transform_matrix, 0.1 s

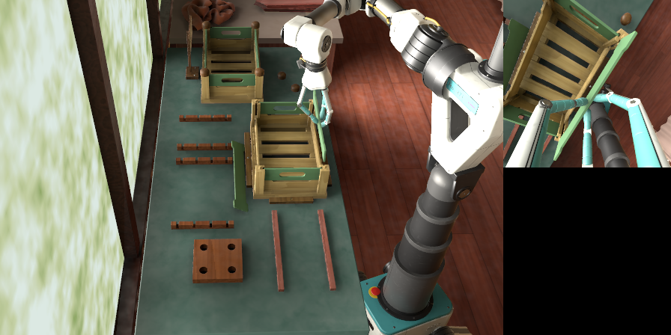R 232 -364 172, -13 4 -99, -94 33 13, 17, tips 0 -5 198, 16 11 200, -17 11 200. Base. Camera 949 829 1328, -27 -65 -71, -93 36 2
matrix: -0.330 -0.936 -0.125 0.232 -0.944 0.327 0.044 -0.364 0.000 0.133 -0.991 0.172; gripper: 0.017; thumb: 0.000 -0.005 0.198; index: 0.016 0.011 0.200; middle: -0.017 0.011 0.200
base: 0.000 0.000 0.000

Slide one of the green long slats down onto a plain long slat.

matrix: -0.330 -0.935 -0.133 0.226 -0.944 0.327 0.046 -0.364 0.001 0.141 -0.990 0.164; gripper: 0.014; thumb: 0.000 -0.002 0.196; index: 0.016 0.009 0.199; middle: -0.017 0.009 0.199
